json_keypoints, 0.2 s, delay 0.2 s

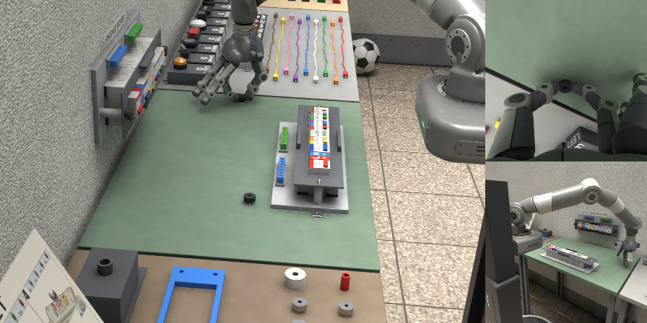R 576 -469 23, 0 0 -100, 87 49 0, 18, tips 0 -23 175, 30 120 161, 0 18 176, -30 121 161. Camera 417 1530 837, 7 -89 -45, -100 -9 4
{"arm": {"points": [575.8, -468.8, 143.3, 559.3, -478.0, 23.2, 592.5, -459.3, 23.3], "thumb": [0.0, -23.5, 174.7], "index": [30.3, 119.7, 160.9], "middle": [0.0, 18.0, 176.4], "ring": [-30.3, 120.6, 160.6]}}

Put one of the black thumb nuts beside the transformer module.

{"arm": {"points": [575.7, -469.0, 153.3, 566.2, -474.4, 33.3, 585.7, -463.4, 33.3], "thumb": [0.0, 2.9, 163.6], "index": [30.3, 107.0, 169.6], "middle": [0.0, -19.2, 156.4], "ring": [-30.3, 106.9, 169.9]}}
